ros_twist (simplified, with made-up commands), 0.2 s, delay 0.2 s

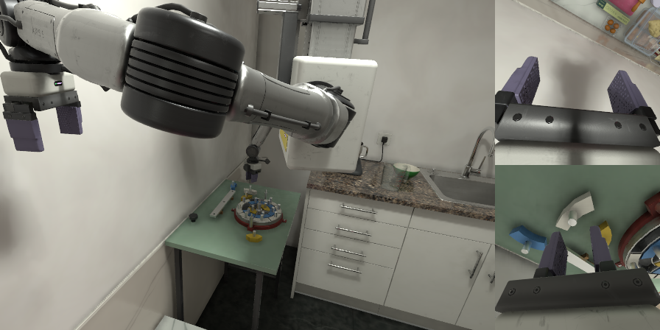R 169 -657 918, 0 1 -100, -66 75 0, 34. L 525 358 1427, 0 0 -100, 0 100 0, 94. Base. Camera 183 814 1572, 1 -93 -36, -100 -3 6

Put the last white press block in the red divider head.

right_twist: {linear: {x: -0.001, y: -0.003, z: -0.001}, angular: {x: 0.00, y: 0.00, z: 0.00}}
right_gripper: {position: 0.034}
left_twist: {linear: {x: 0.000, y: 0.000, z: 0.000}, angular: {x: 0.00, y: 0.00, z: 0.00}}
left_gripper: {position: 0.094}
cmd_vel: {linear: {x: 0.000, y: 0.000}, angular: {z: 0.00}}
